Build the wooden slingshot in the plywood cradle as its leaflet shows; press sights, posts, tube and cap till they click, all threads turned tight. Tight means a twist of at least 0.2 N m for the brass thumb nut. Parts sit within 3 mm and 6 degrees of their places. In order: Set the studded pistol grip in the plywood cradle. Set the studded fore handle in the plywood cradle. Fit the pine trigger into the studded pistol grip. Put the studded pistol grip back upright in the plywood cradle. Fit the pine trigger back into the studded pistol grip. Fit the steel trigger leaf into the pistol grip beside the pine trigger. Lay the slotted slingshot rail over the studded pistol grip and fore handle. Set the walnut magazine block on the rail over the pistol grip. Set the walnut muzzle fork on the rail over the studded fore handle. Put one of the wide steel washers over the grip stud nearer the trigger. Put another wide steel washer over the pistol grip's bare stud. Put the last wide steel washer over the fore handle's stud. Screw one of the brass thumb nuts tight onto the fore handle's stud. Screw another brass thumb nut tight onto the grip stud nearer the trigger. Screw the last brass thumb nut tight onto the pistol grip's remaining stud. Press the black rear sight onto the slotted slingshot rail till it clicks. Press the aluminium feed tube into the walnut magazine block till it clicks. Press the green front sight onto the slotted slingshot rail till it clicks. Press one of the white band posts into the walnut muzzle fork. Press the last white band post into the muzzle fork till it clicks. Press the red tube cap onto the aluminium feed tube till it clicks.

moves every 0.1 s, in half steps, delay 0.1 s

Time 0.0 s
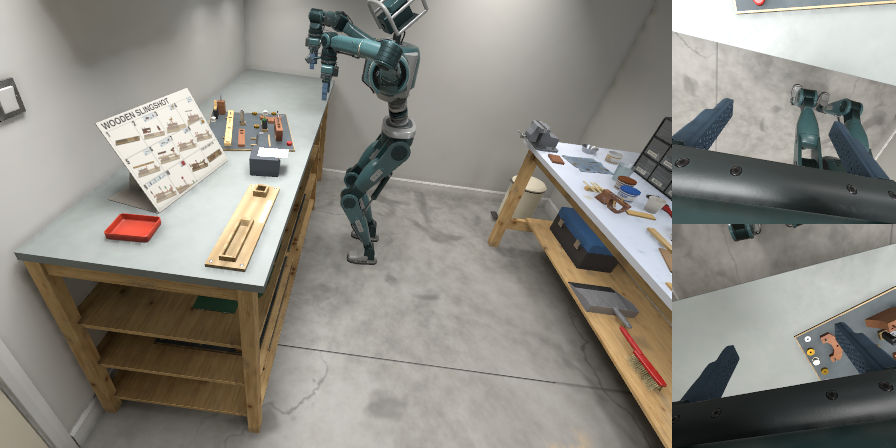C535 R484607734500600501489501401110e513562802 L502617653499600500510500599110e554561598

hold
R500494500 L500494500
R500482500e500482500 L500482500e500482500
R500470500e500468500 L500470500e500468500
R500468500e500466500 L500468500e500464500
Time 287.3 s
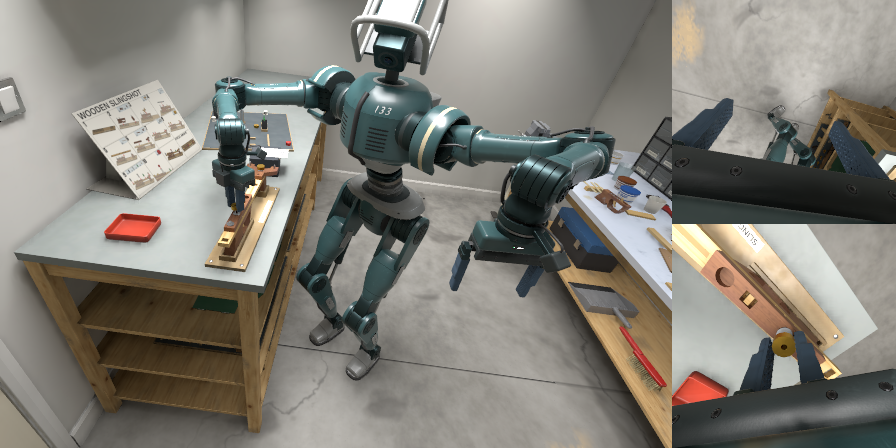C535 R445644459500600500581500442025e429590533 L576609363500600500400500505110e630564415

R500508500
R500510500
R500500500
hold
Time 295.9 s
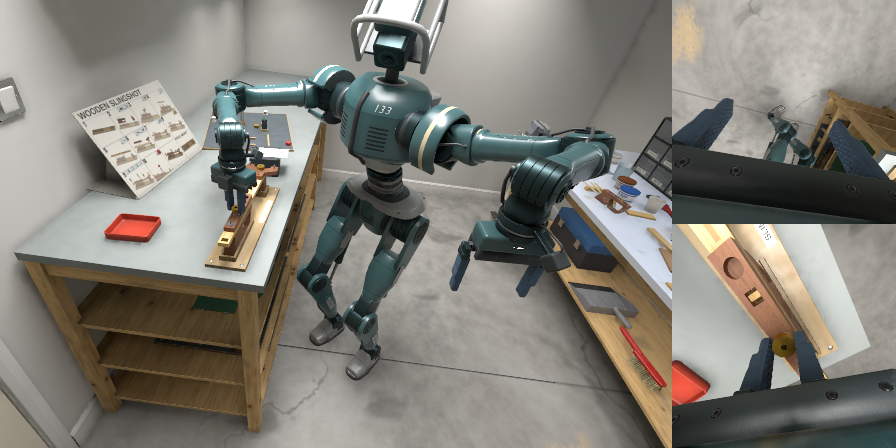C535 R445647460500600501580501440025e429591533 L576609363500600500400500505110e630563415

R500500500500614500500
R500500500500616500500
R500500500500616500500
R500500500500614500500e500498500
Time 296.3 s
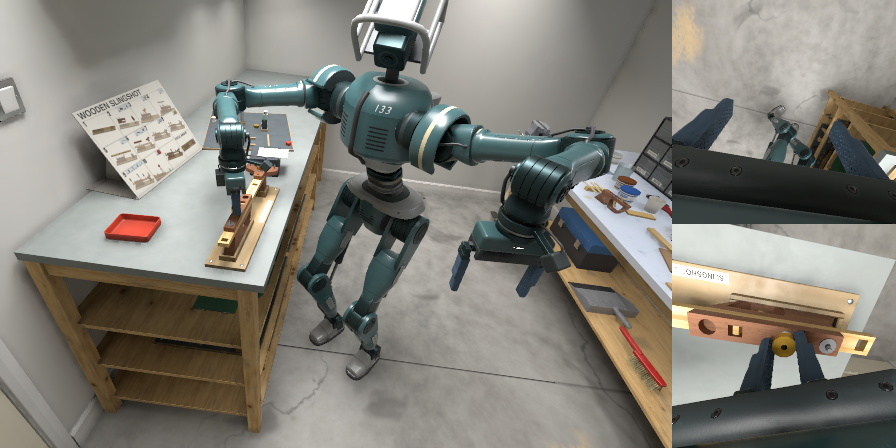C535 R445647460500600500509500400025e429592533 L576609363500600500400500505110e630563415

R498500501502614499500
R498500501502614499500
R500500500500614500500
R500500500500614500500
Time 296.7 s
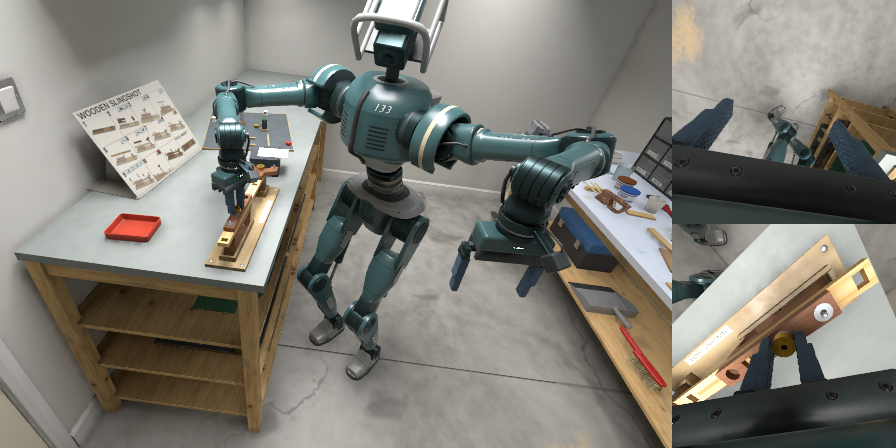C535 R445647460500600500433500426025e429592533 L576609363500600500400500505110e630563415

R501500502500616500500
R501500502502616499500
R500500500502614499500e500500500
R500500500502614499500
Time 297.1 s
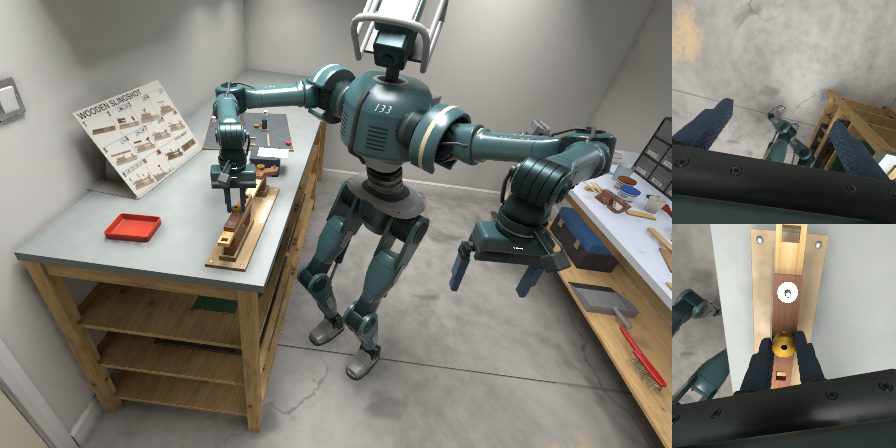C535 R445647460500600500400500501025e429593533 L576609363500600500400500505110e630563415

R500500500500614500500
R501500502500614500500
R501500502500614500500
R500500500502614499500
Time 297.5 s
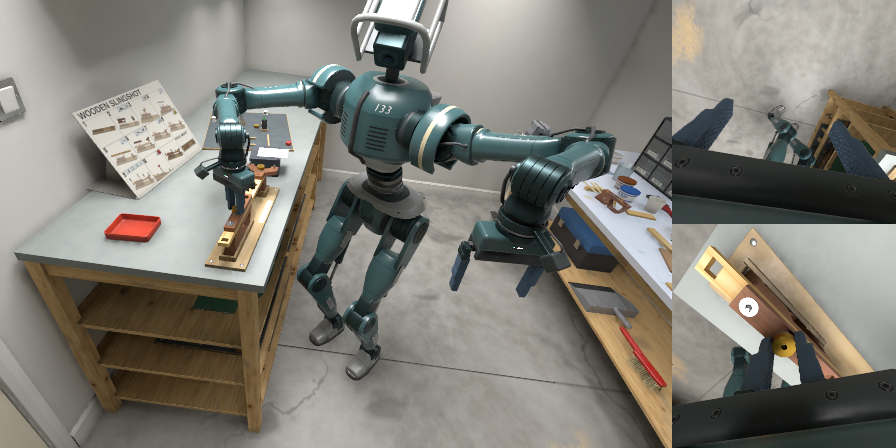C535 R445647460500600500433499574025e429594533 L576609363500600500400500505110e630563415

R500500500502616499500
R500500500500616500500e498496501
R500500500500614500500
R500500500500614500500
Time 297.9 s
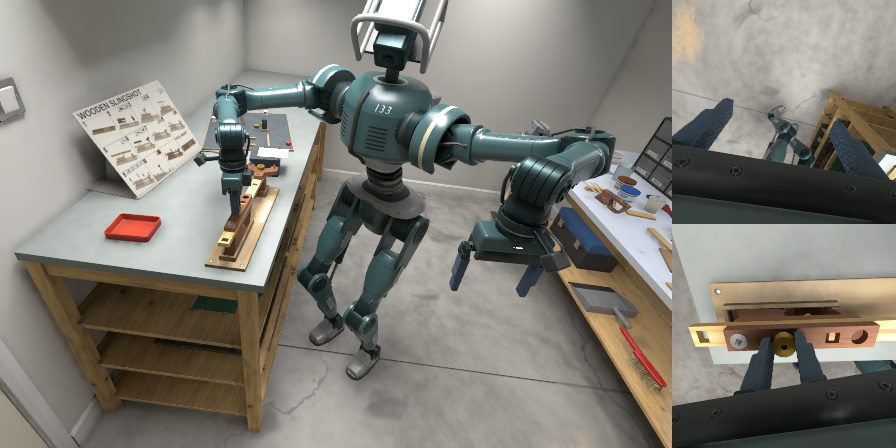C535 R445647460500600501510499599025e429594533 L576609363500600500400500505110e630564415

R500500500500614500500
R500500500500606500500
R500500500500592500500
R500500500500556500500
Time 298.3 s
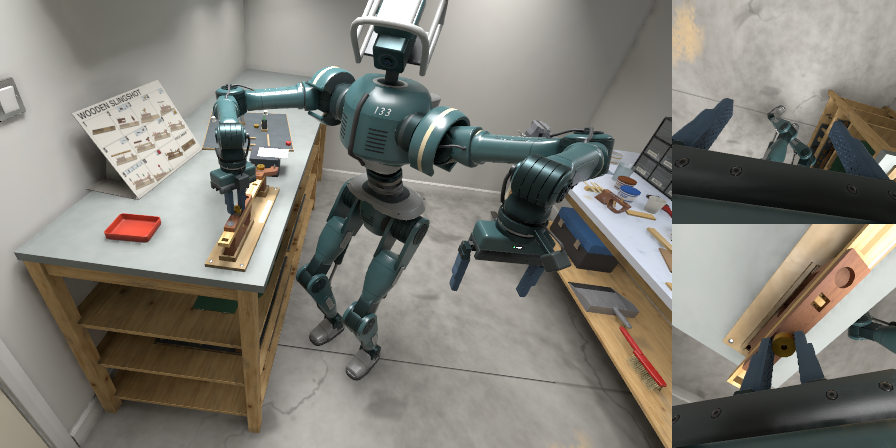C535 R445647460500600501578500563025e429595533 L576609363500600500400500505110e630564415

hold
R500500500500504500500
hold
hold
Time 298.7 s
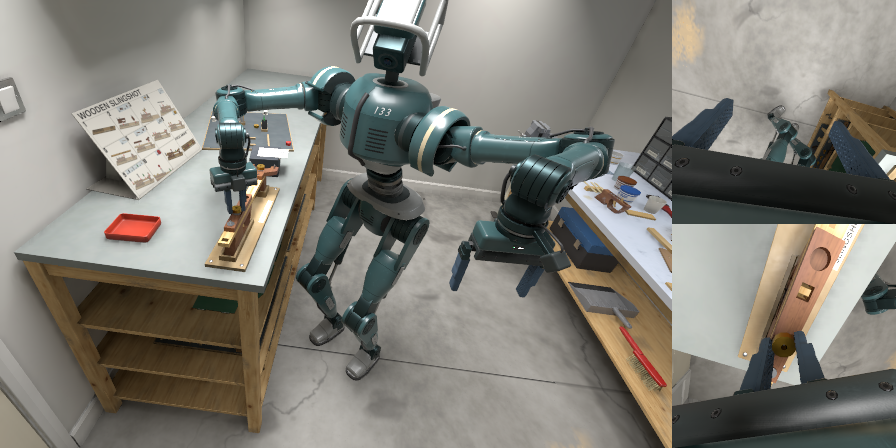C535 R445647460500600501587500549025e429595533 L576609363500600500400500505110e630564415

R500500500500454500510
R500500500500408500500
R499500498500388500500
R499500498500388500500
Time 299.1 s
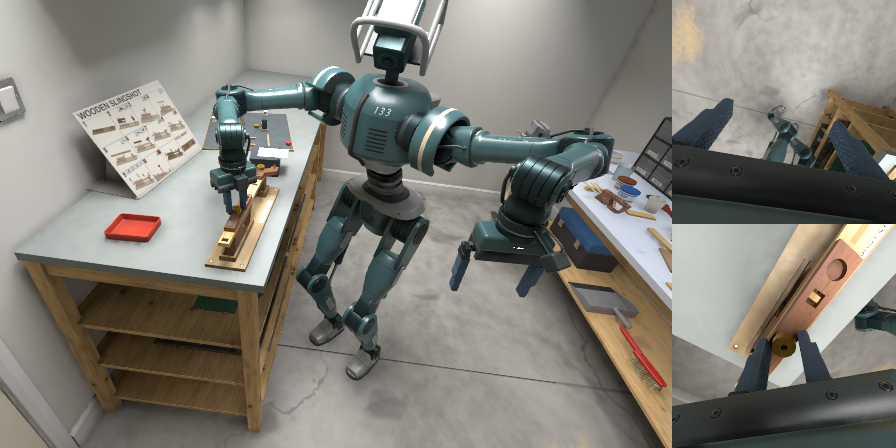C535 R445647460500600501560500580035e429595533 L576609363500600500400500505110e630564415

R500500500500388500500
R501500502499386498500
R500500500499386498500
R500500500498388501500
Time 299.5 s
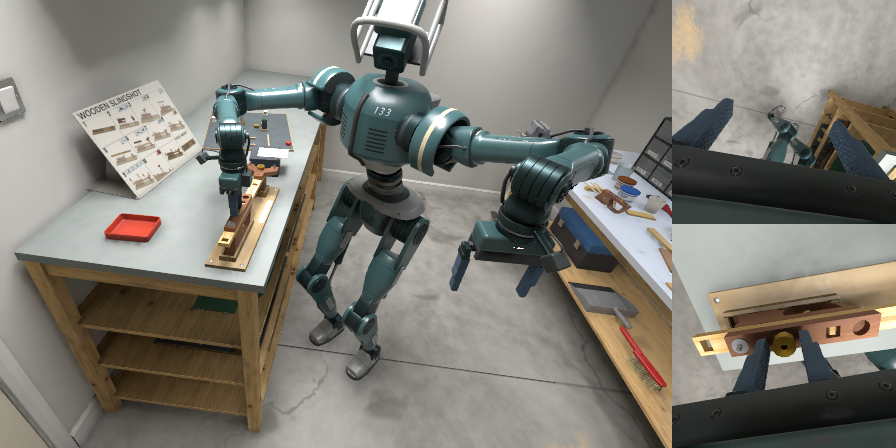C535 R445647460500600501482499598035e429594533 L576609363500600500400500505110e630564415

R500500500498388501500
R500500500500386500500e500492500
R500500500500386500500
R500500500500388500500
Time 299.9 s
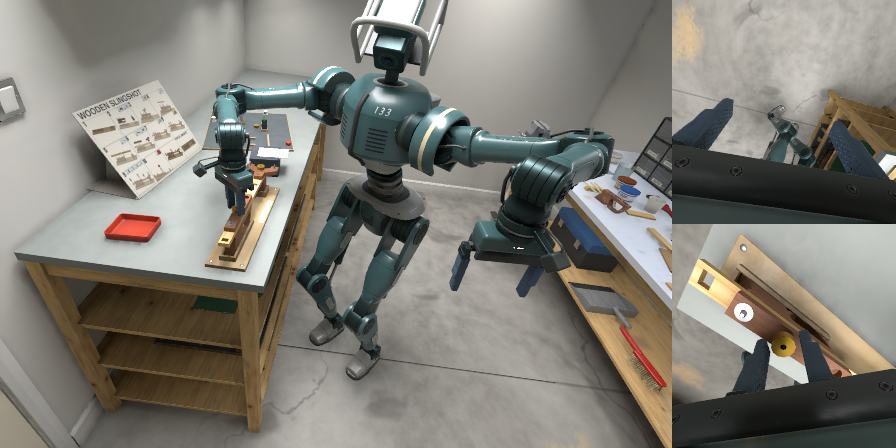C535 R445647460500600501415500553035e429593533 L576609363500600500400500505110e630563415

R500502500500388500500
R500500500500388500500
R500500500499388498500
R500498500499386498500
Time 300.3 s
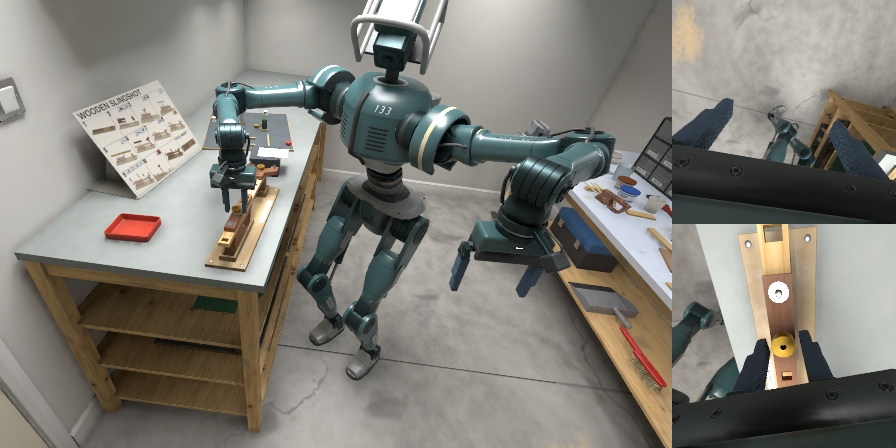C535 R445647460500600501403500475035e429593533 L576609363500600500400500505110e630564415

R500500500498386501500
R500500500498388501500
R500500500500388500500
R500500500500388500500
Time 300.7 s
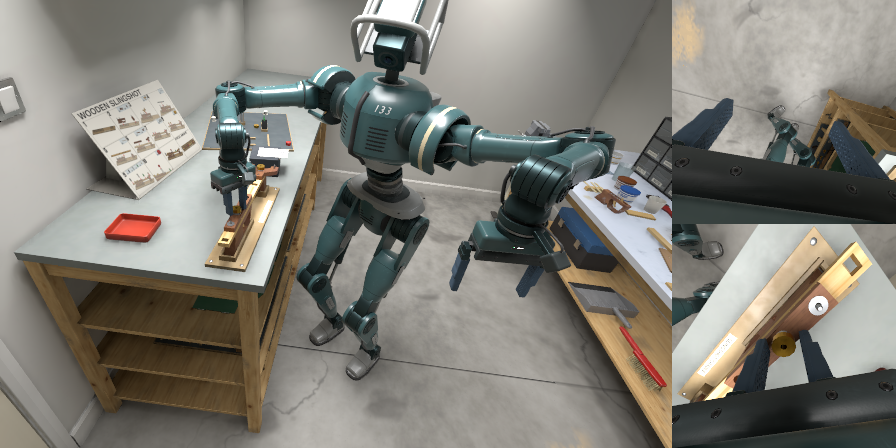C535 R445647460500600500453500412035e429592533 L576609363500600500400500505110e630564415

R500500500500388500500e500492500
R500500500500386500500
R500500500500386500500
R500500500500388500500
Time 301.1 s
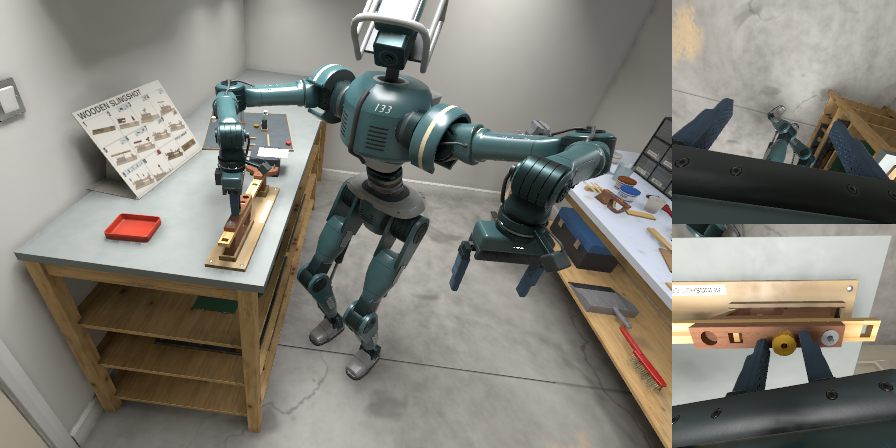C535 R445647460500600501533501406035e429591533 L576609363500600500400500505110e630563415

R500498500500388500500
R500500500500388500500
R500500500500386500500
R500500500499402498479
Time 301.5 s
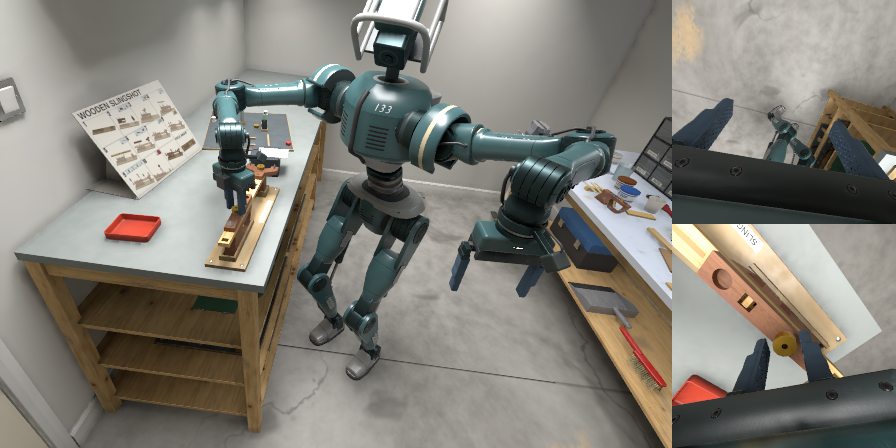C535 R445647460500600501591501459035e429591533 L576609363500600500400500505110e630563415

R500500500500480500500
R500500500500562500500
R500500500500606500500
R500500500500614500500
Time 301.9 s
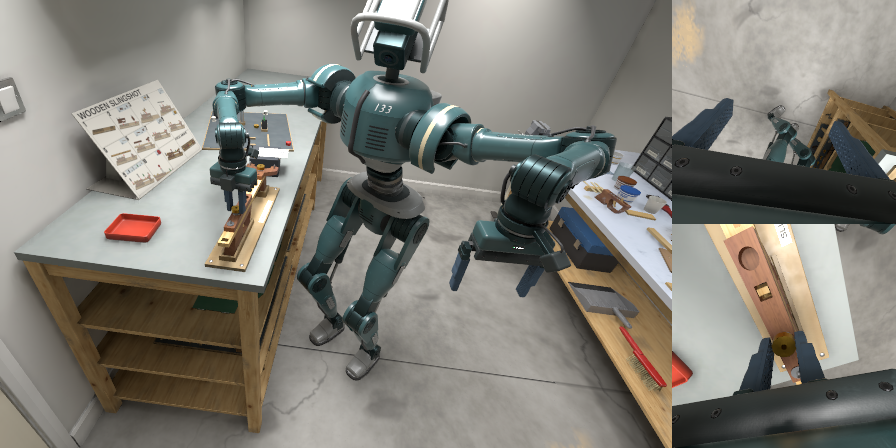C535 R445647460500600501591500458025e429591533 L576609363500600500400500505110e630563415

R500500500500614500500e499494498
R500500500500614500500
R500500500500616500500
R500500500500616500500
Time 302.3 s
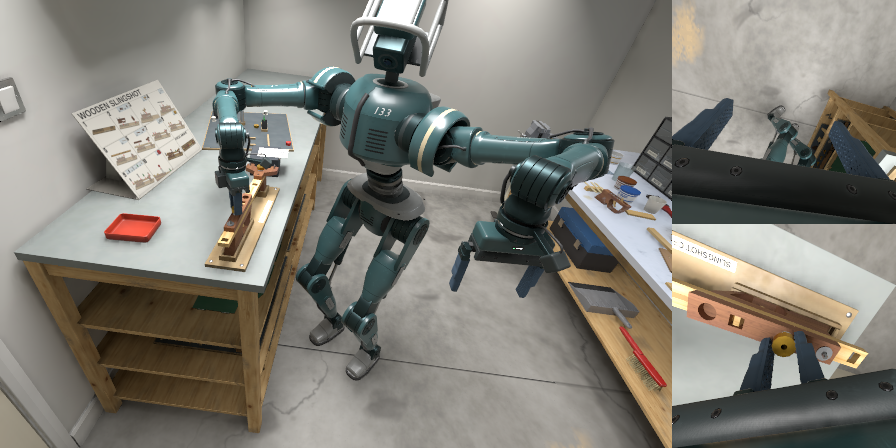C535 R445647460500600500530500404025e428591533 L576609363500600500400500505110e629564415

R500500500500614500500
R500500500500614500500
R500500500502614499500
R500500500502614499500
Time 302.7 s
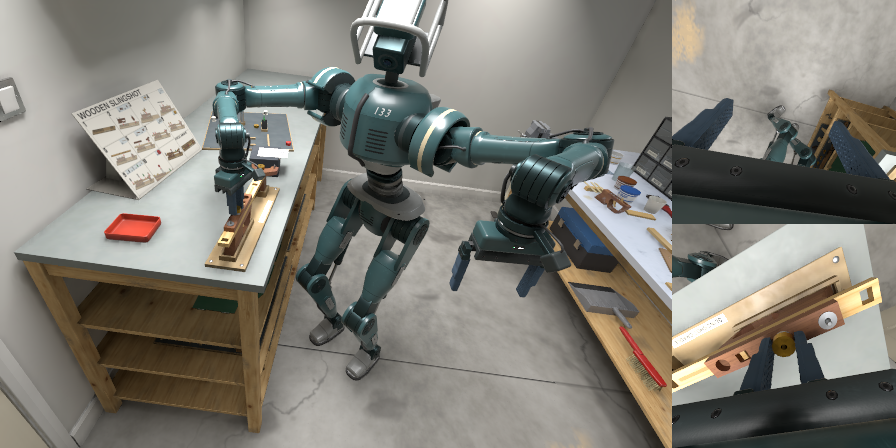C535 R445647460500600500449500414025e428592533 L576609363500600500400500505110e629564415

R500500500500614500500
R500500500500614500500
R500500500502616499500
R500500500500616500500
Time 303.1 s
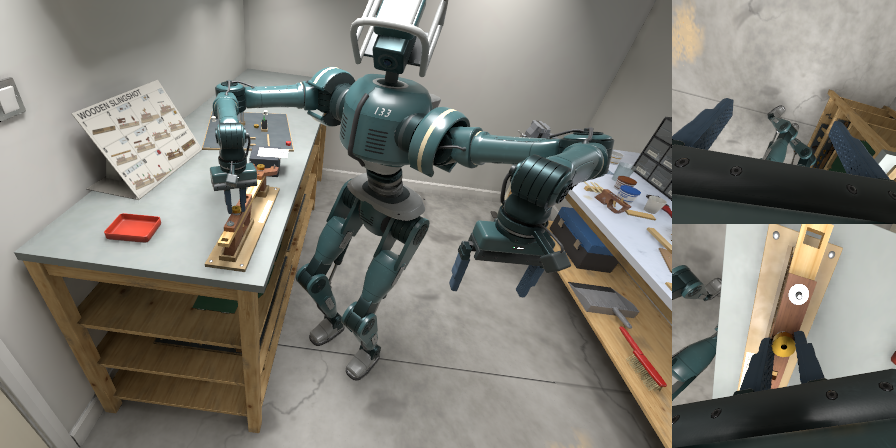C535 R445647460500600500402500480025e429592533 L576609363500600500400500505110e629564415

R500500500500614500500
R500500500500614500500
R500500500500614500500
R500500500500614500500
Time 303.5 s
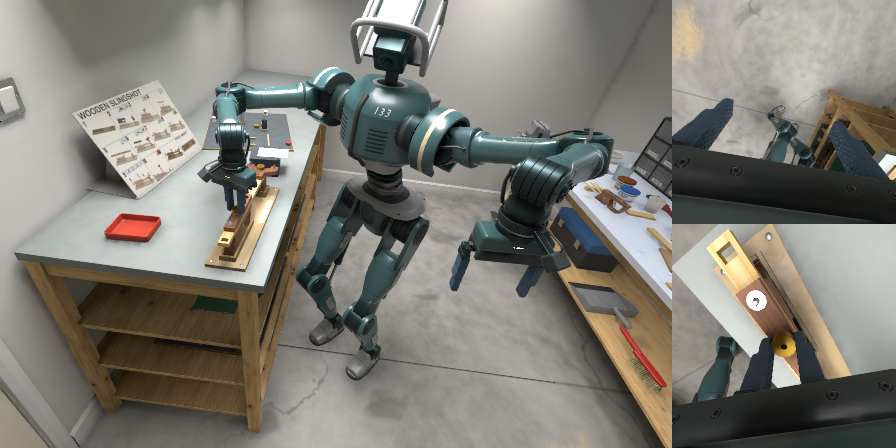C535 R445647460500600501419499559025e429593533 L576609363500600500400500505110e629564415

R500500500499614498500
R500500500499614498500
R500500500500616500500
R500500500500616500500
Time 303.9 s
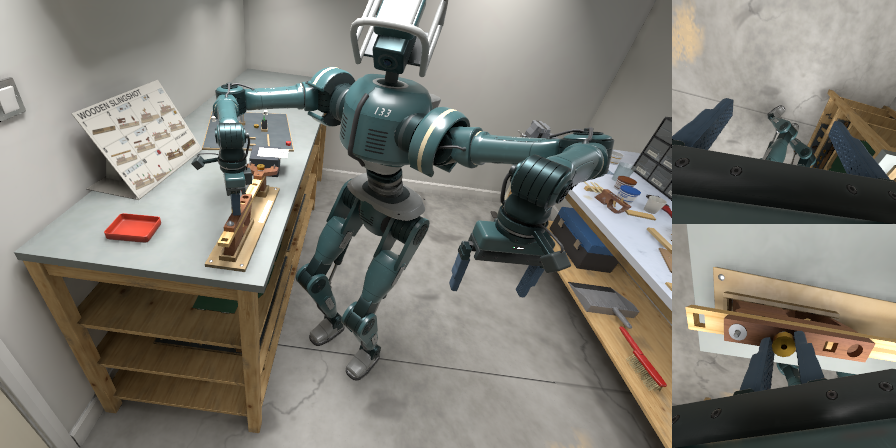C535 R445647460500600501490499599025e429594533 L576609363500600500400500505110e629564415

R500500500500614500500
R500500500500612500500
R500500500500604500500
R500500500500590500500
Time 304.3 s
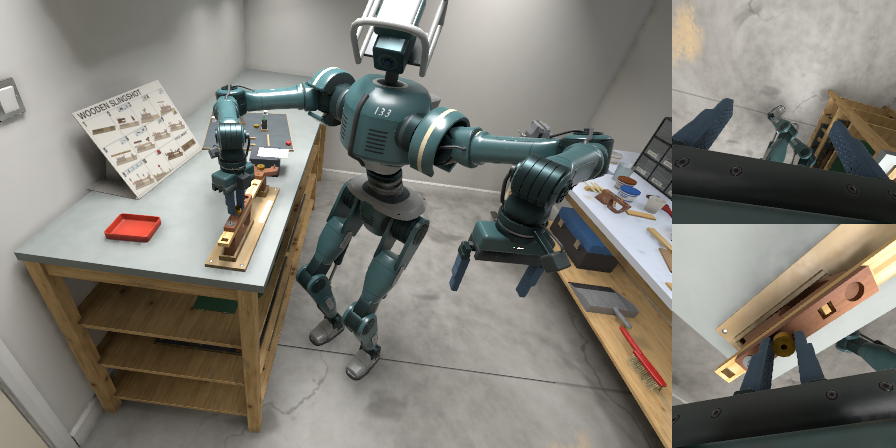C535 R445647460500600501566500575025e429595533 L576609363500600500400500505110e629564415

R500500500500556500500
hold
hold
hold
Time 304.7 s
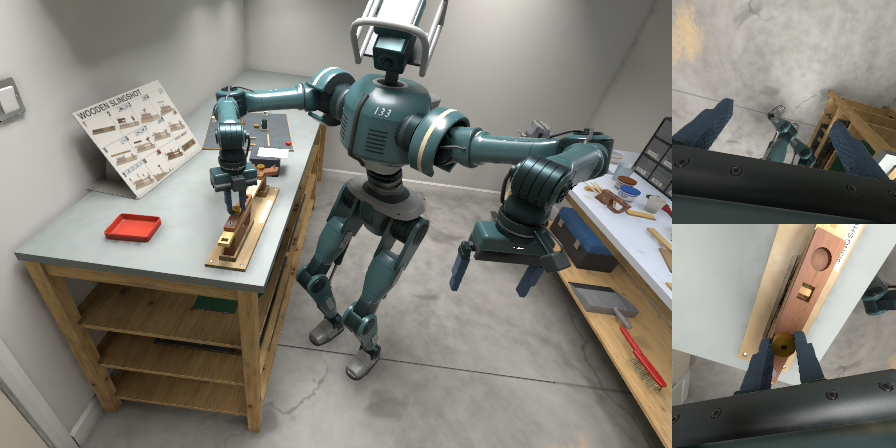C535 R445647460500600501587500550025e429596533 L576609363500600500400500505110e629564415

R500500500500454500510
R500500500500408500500
R500500500499390498500
R500500500499388498500
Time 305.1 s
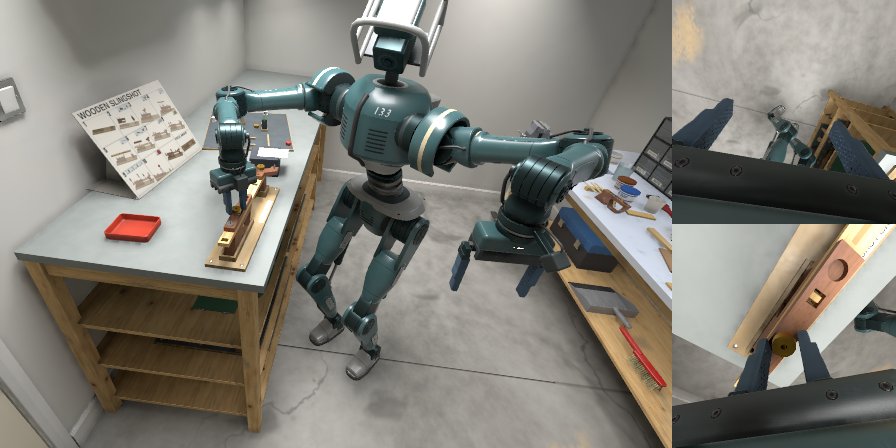C535 R445647460500600501559500581035e429596533 L576609363500600500400500505110e629564415

R500500500500388500500
R500500500498386501500
R500500500498386501500
R500500500500388500500
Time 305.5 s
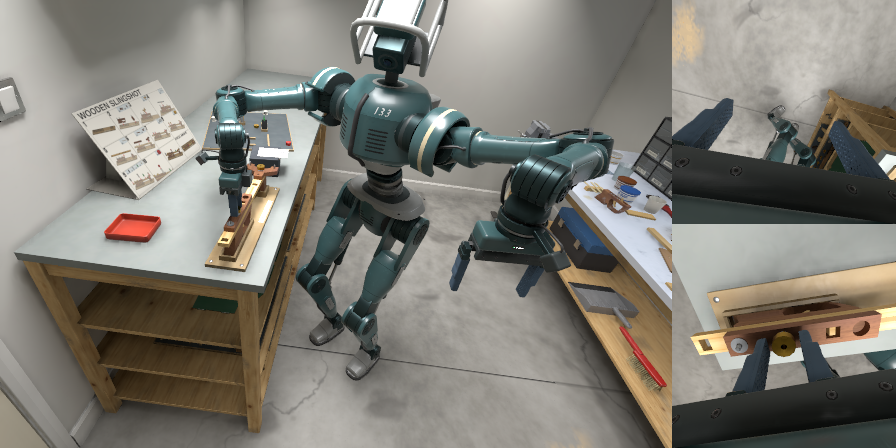C535 R445647460500600500481500598035e429595533 L576609363500600500400500505110e629564415

R500500500500388500500
R500500500500388500500
R500500500498388501500
R500500500498388501500e499492503
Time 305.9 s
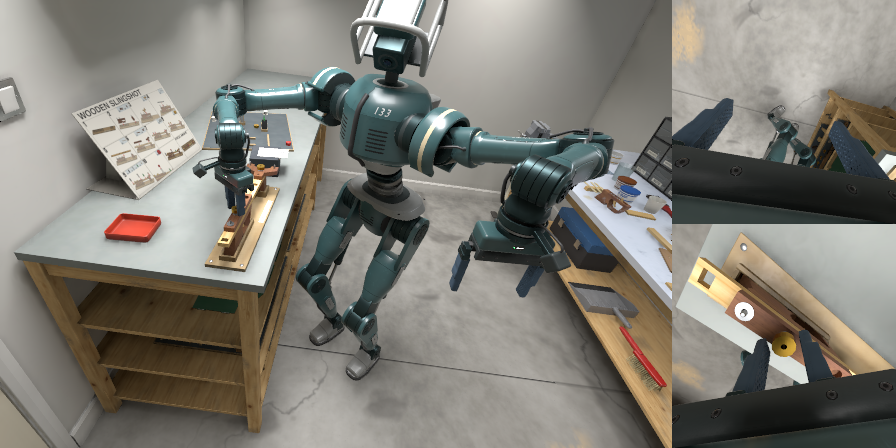C535 R445647460500600501415500553035e429594533 L576609363500600500400500505110e629564415

R500500500500386500500
R500500500500386500500
R500502500500388500500
R500500500500388500500
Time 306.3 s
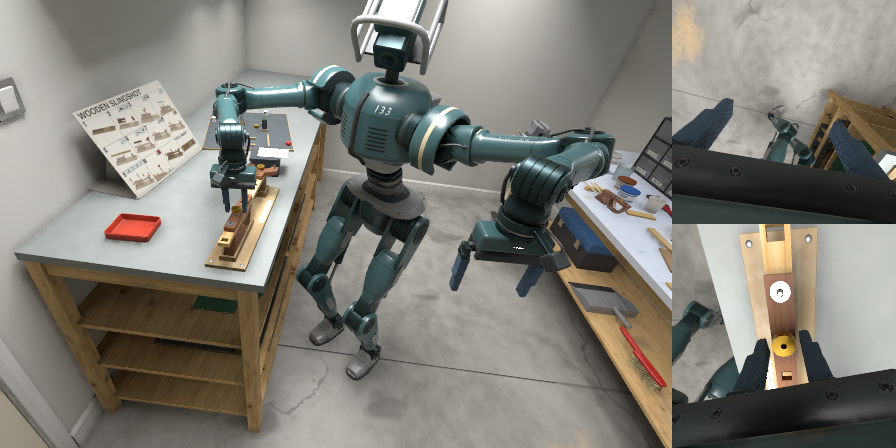C535 R445647460500600501403500474035e429593533 L576609363500600500400500505110e630564415

R500500500500388500500
R500500500499386498500
R500500500499386498500
R500500500500388500500
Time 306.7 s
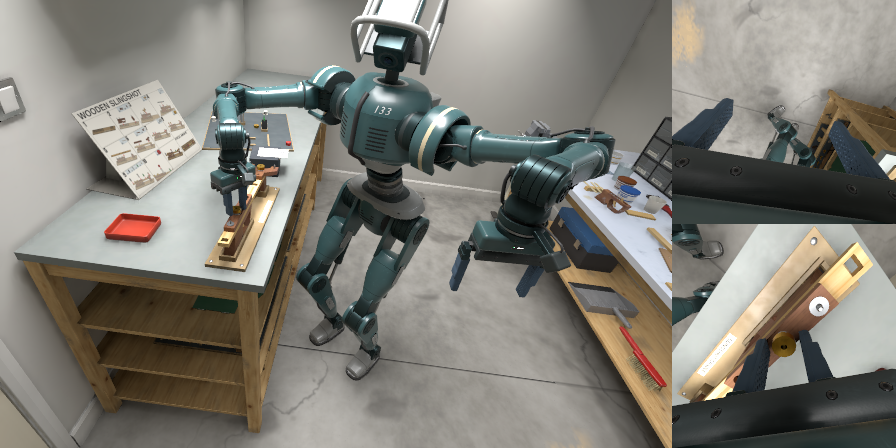C535 R445647460500600500454501411035e429593533 L576609363500600500400500505110e630564415

R500500500500388500500
R500500500500388500500
R500500500498388501500
R500498500498386501500
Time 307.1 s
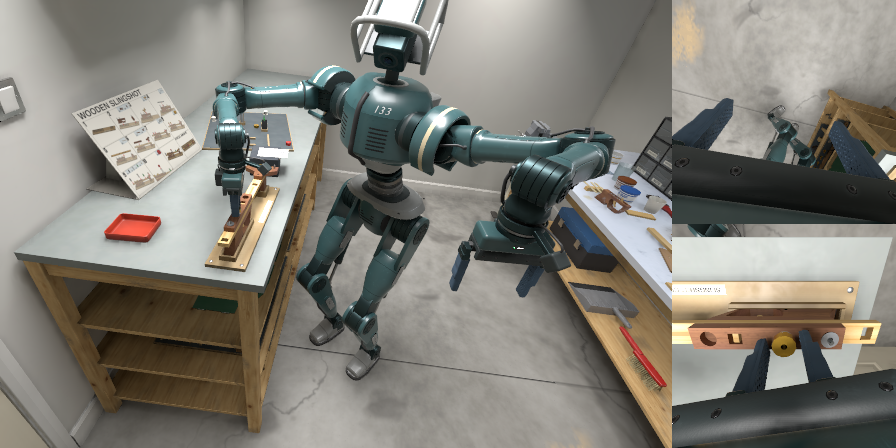C535 R445647460500600501533501406035e429593533 L576609363500600500400500505110e630564415

R500498500500386500500
R500500500500388500500
R500502500500388500500
R500500500500402500479
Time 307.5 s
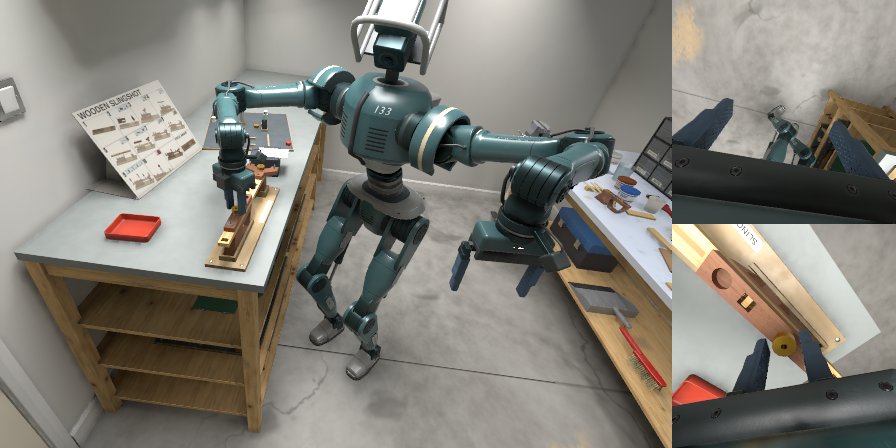C535 R445647460500600500592500460035e429592533 L576609363500600500400500505110e630564415

R500500500500478500500
R500500500500562500500
R500500500500606500500e499494498
R500500500500616500500
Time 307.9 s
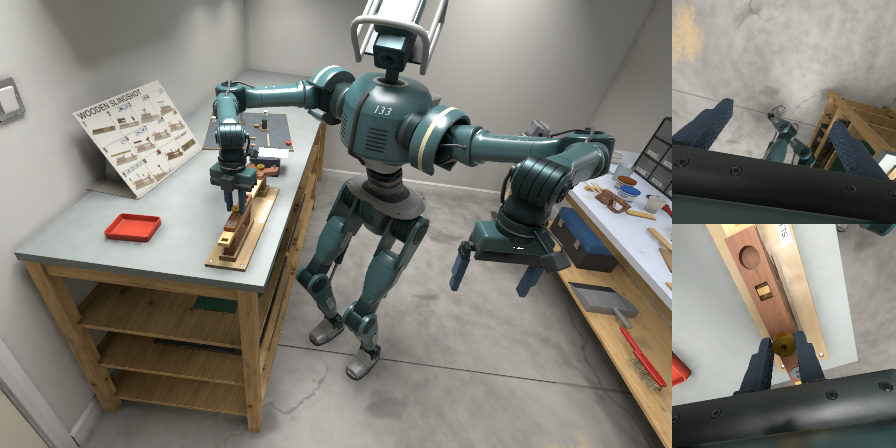C535 R445647460500600500591500458025e428592533 L576609363500600500400500505110e629564415

R500500500500616500500
R500500500502614499500
R500500500502614499500
R500500500500614500500
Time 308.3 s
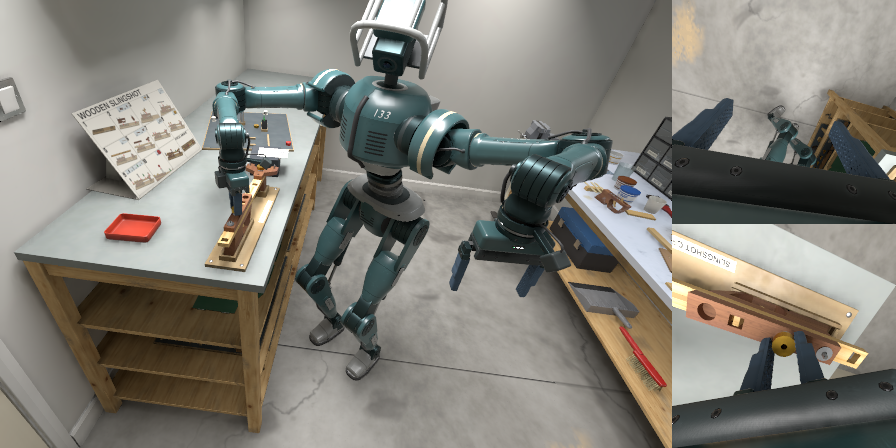C535 R445647460500600500530500405024e428592533 L576609363500600500400500505110e629565415

R500500500500614500500
R500500500502614499500
R500500500502614499500
R500500500502616499500
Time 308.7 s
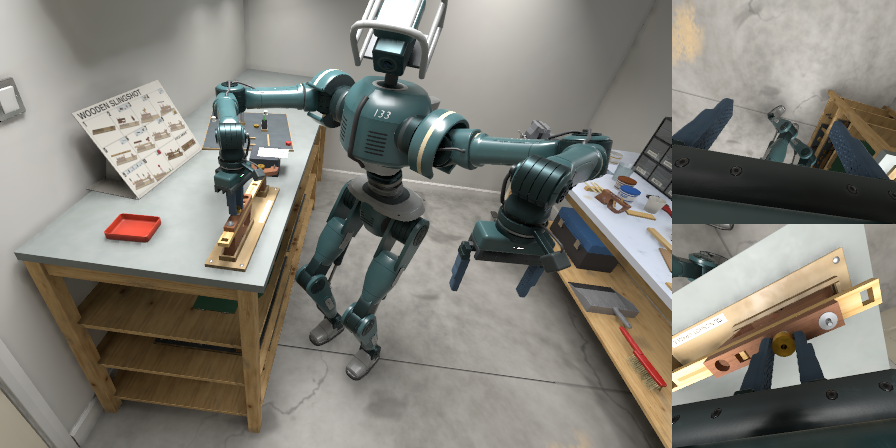C535 R445647460500600500450500414024e428593533 L576609363500600500400500505110e629565415

R500500500502616499500
R500500500502614499500
R500500500502614499500
R500500500502614499500
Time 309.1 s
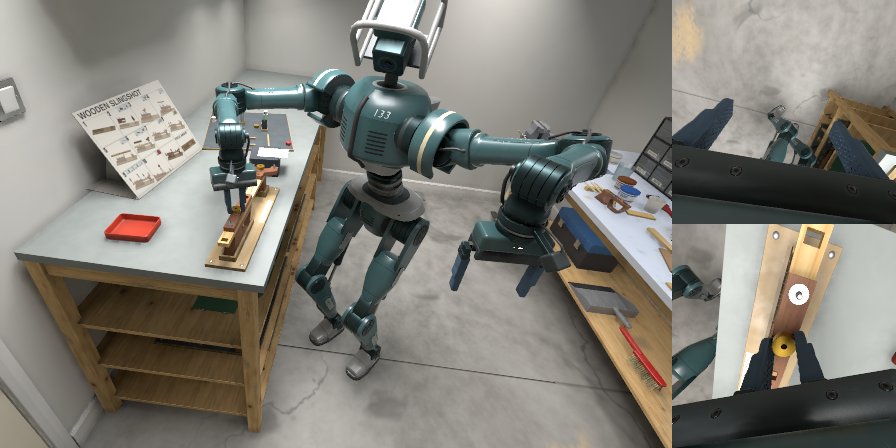C535 R445647460500600500402500479024e428593533 L576609363500600500400500505110e629565415

R502500499502614499500
R503500501500614500500
R502500499500614500500
R500500500500616500500
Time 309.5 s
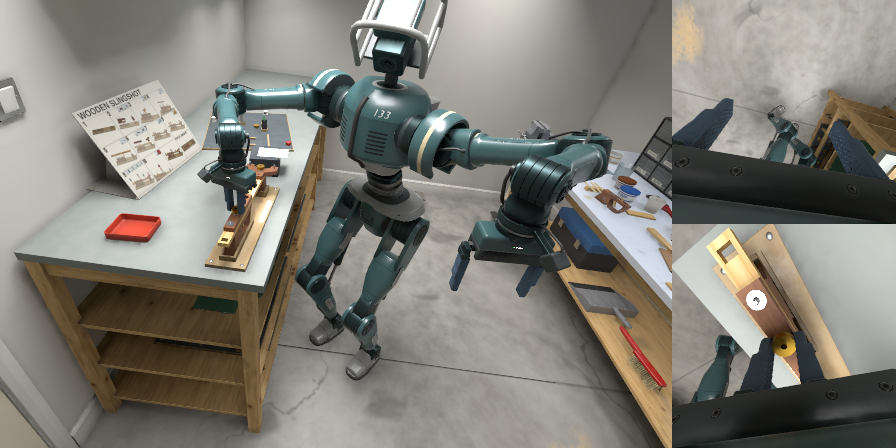C535 R445647460500600500419499558024e429594533 L576609363500600500400500505110e629565415

R500500500500616500500
R500500500500614500500
R500500500499614498500
R500500500499614498500
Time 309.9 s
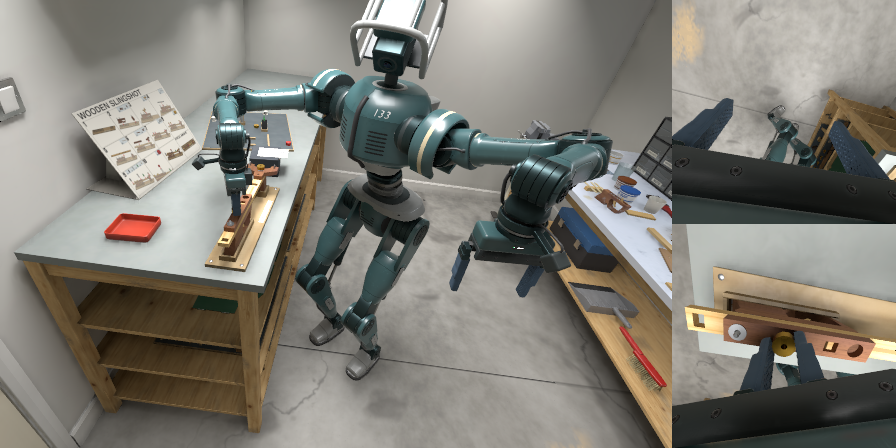C535 R445647460499600501489499599024e429595533 L576609363500600500400500505110e629565415

R500500500500614500500
R500500500500614500500
R500500500500606500500
R500500500500592500500
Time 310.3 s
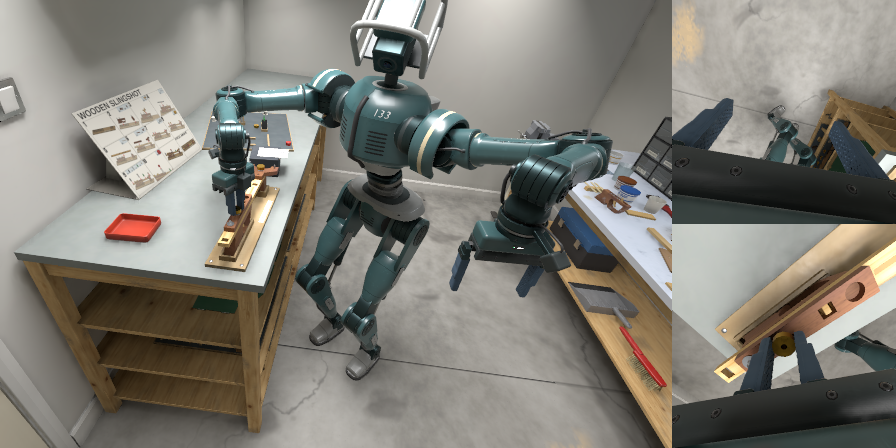C535 R445647460500600500566500575024e429596533 L576609363500600500400500505110e629565415

R500500500500556500500
R500500500500522500500
hold
hold
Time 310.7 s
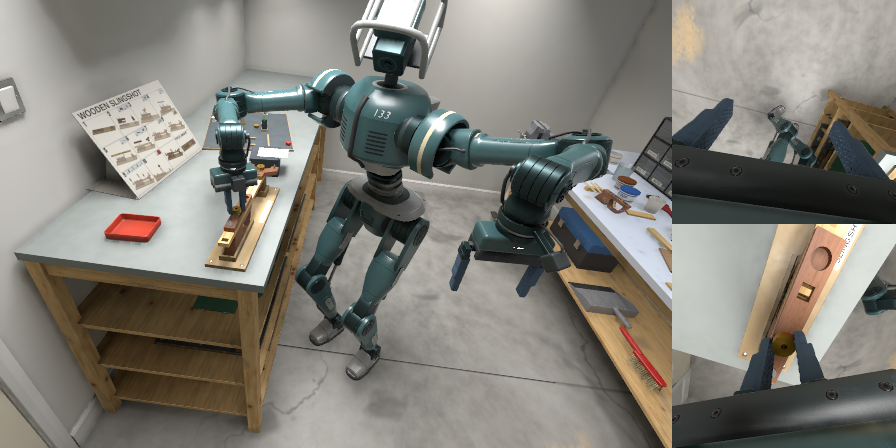C535 R445647460500600500587500549024e429597533 L576609363500600500400500505110e629565415

R500500500500454500510
R500500500500408500500
R500500500500388500500
R500500500500388500500
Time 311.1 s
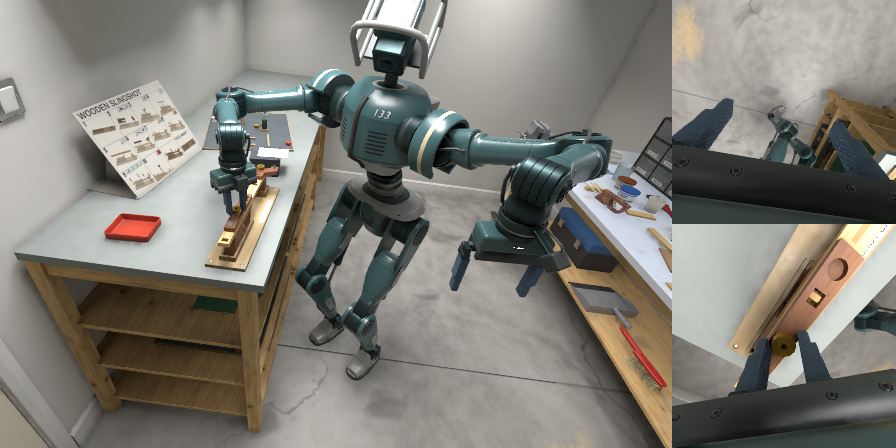C535 R445647460500600500560500580034e429596533 L576609363500600500400500505110e629565415

R500500500500388500500
R500500500500388500500
R500500500500388500500
R500500500500388500500
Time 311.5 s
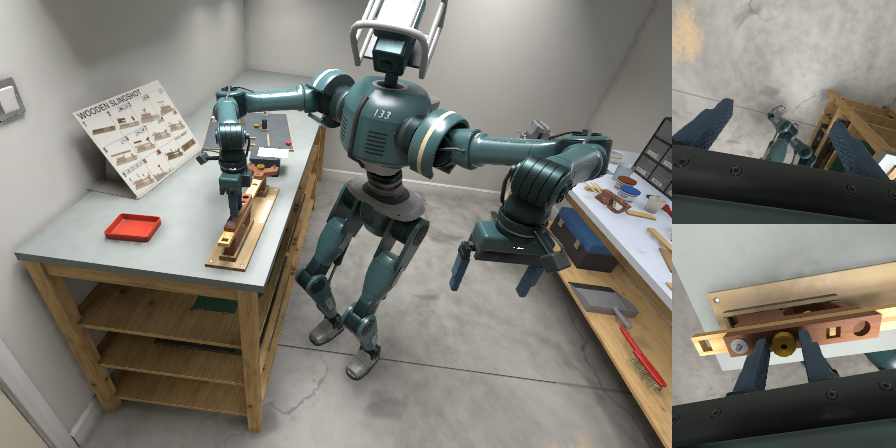C535 R445647460500600501482499598034e429596533 L576609363500600500400500505110e629565415

R500500500500386500500
R500500500499386498500
R500500500499388498500
R500500500498388501500
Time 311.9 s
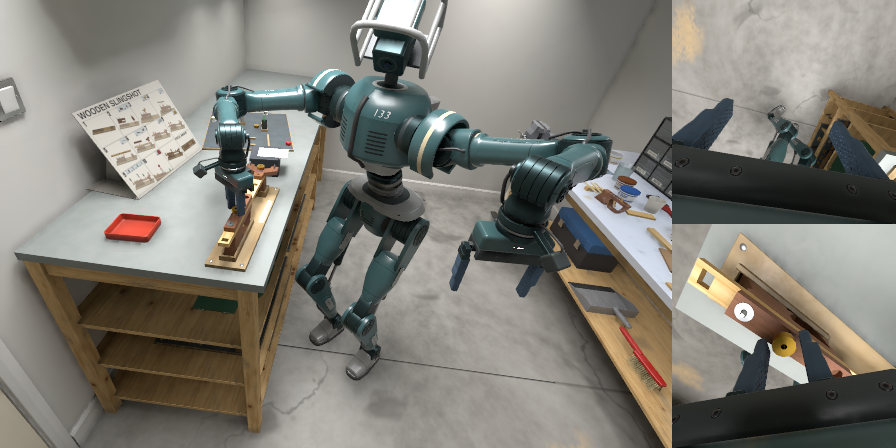C535 R445647460500600501416500554034e429595533 L576609363500600500400500505110e629565415

R500500500498386501500e499492503
R500500500500388500500
R500500500500388500500
R500502500500386500500
